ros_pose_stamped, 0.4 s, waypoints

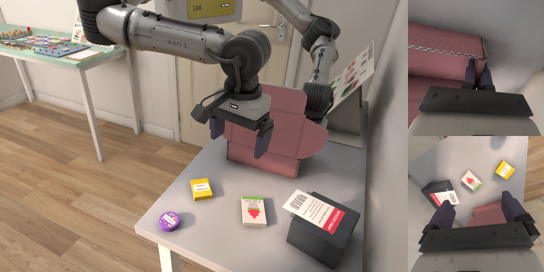R 632 -313 1039, 0 0 -100, -95 -30 0, 94. L 568 16 852, 0 0 -100, 86 51 0, 9. Base. Camera 985 -632 1352, -70 46 -54, 55 83 0
right_pose: {position: {x: 0.6322, y: -0.3129, z: 1.0392}, orientation: {x: 0.806, y: -0.592, z: -0.001, w: 0.002}}
right_gripper: {position: 0.0940}
left_pose: {position: {x: 0.5677, y: 0.0164, z: 0.8520}, orientation: {x: 0.496, y: 0.868, z: 0.001, w: 0.001}}
left_gripper: {position: 0.0089}
base: {forward: 0.0000, left: 0.0000, turn_left: 0.000}

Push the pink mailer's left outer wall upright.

right_pose: {position: {x: 0.6322, y: -0.3131, z: 1.0392}, orientation: {x: 0.806, y: -0.592, z: -0.001, w: 0.002}}
left_pose: {position: {x: 0.5230, y: 0.0482, z: 0.8514}, orientation: {x: 0.280, y: 0.960, z: 0.000, w: 0.001}}
left_gripper: {position: 0.0000}
base: {forward: -0.0001, left: -0.0002, turn_left: 0.000}
